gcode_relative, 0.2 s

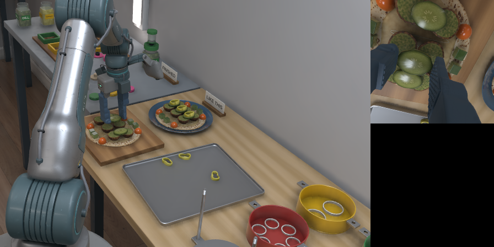R 560 332 83, 9 -3 -100, 96 -25 10, 43. Base. Camera -392 -594 868, 70 50 -52, 62 -78 9

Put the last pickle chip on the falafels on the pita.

G91 G1 X2.2 Y4.7 Z-3.4 A0.3 B-0.3 C-3.5 S40.8
